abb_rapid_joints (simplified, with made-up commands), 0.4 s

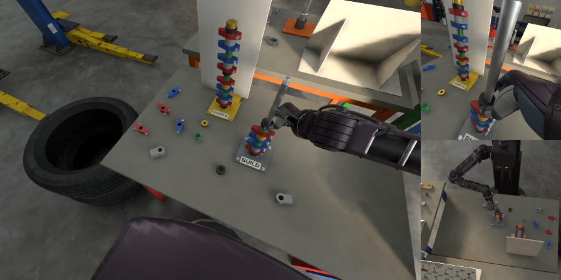R joints 86 43 -101 126 37 -56 110, 465 1 924, 0 50 -87, 100 2 1, 18, tips 13 18 105, 12 59 105, 6 38 53, -9 36 47, -18 35 42. Torso joints 629. Base. Head 24 59. Camera 113 26 1335, 47 22 -85, 41 -91 0
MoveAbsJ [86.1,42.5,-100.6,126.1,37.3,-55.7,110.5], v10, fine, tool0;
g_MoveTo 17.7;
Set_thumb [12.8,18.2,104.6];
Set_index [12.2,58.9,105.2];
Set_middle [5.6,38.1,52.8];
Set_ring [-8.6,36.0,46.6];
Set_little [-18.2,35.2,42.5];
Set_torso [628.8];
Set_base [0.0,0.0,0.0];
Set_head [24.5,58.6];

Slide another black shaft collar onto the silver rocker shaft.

MoveAbsJ [89.0,44.3,-99.5,127.2,41.6,-55.9,108.5], v50, fine, tool0;
g_MoveTo 35.8;
Set_thumb [12.6,5.2,104.5];
Set_index [12.3,73.7,105.2];
Set_middle [5.6,37.1,57.8];
Set_ring [-8.6,34.0,51.6];
Set_little [-18.2,33.2,46.5];
